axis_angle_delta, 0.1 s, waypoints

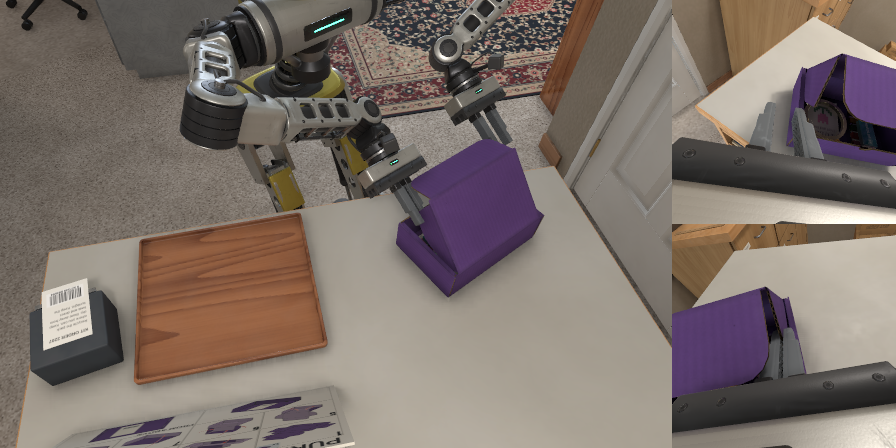R 507 -90 118, 87 -1 -50, -3 -100 -3, 2. L 468 160 126, 86 0 -50, 0 -100 1, 22. Base. Camera 858 -523 822, -49 35 -80, 59 80 -2

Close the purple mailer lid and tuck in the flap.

right position: 0.0 0.0 0.0; rotation: 0.85 0.51 -0.15 0.2; gripper: 0.0
left position: 0.3 1.5 2.9; rotation: 0.72 0.51 -0.48 15.7
base: 0.1 0.0 0.0
